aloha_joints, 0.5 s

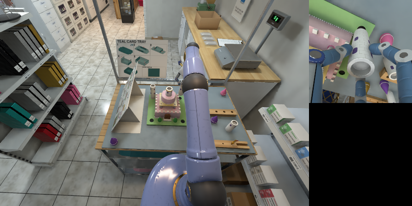R joints -5 59 -23 43 21 80 85, 689 -27 172, 1 2 -100, -10 -99 -2, 32, tips 0 -23 146, 21 12 146, -21 12 146. Torso joints 587. Base. Camera 17 153 757, 64 2 -77, 3 -100 0
[-0.095, 1.027, -0.407, 0.755, 0.374, 1.405, 1.488, 0.22, 0.000, -0.023, 0.146, 0.021, 0.012, 0.146, -0.021, 0.012, 0.146, 0.587, 0.000, 0.000, 0.000]

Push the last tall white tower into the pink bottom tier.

[-0.105, 1.042, -0.405, 0.807, 0.379, 1.339, 1.495, 0.12, 0.000, -0.011, 0.141, 0.005, 0.003, 0.138, -0.005, 0.004, 0.139, 0.587, 0.000, 0.000, 0.000]
